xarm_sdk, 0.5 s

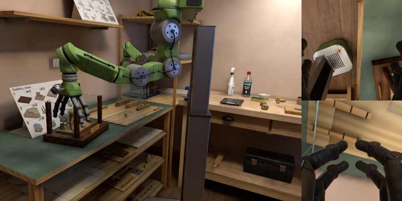R 430 -580 1059, 5 1 -100, 6 100 1, 10, tips 18 -13 146, 18 13 147, -18 13 147, -18 -13 147. L 439 449 1046, 0 0 -100, 92 -39 0, 126, tips 18 74 147, 18 -74 147, -18 -74 147, -18 74 147. Base. Camera 20 1378 1356, 10 -97 -23, -99 -11 4
right.set_servo_cartesian([429.6, -580.2, 1059.5, 179.2, 3.0, 176.5])
right.set_gripper_position(70)
right.move_thumb(18.1, -13.1, 146.3)
right.move_index(18.4, 13.2, 146.9)
right.move_middle(-18.4, 13.3, 146.9)
right.move_ring(-18.4, -13.0, 146.5)
left.set_servo_cartesian([439.5, 448.6, 1046.0, -179.9, 0.2, 66.8])
left.set_gripper_position(850)
left.move_thumb(18.4, 74.0, 146.6)
left.move_index(18.4, -74.1, 146.5)
left.move_middle(-18.4, -74.1, 146.5)
left.move_ring(-18.4, 74.1, 146.5)
base.move(0.0, 0.0, 0.0)

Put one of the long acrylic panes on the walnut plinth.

right.set_servo_cartesian([390.4, -682.0, 1038.7, 179.9, 5.6, 159.3])
right.move_thumb(18.1, -12.4, 146.5)
right.move_middle(-18.4, 14.1, 146.3)
right.move_ring(-18.4, -13.2, 146.7)
left.set_servo_cartesian([439.5, 448.0, 1046.3, -179.9, 0.2, 66.8])
base.move(0.0, 0.1, 0.0)
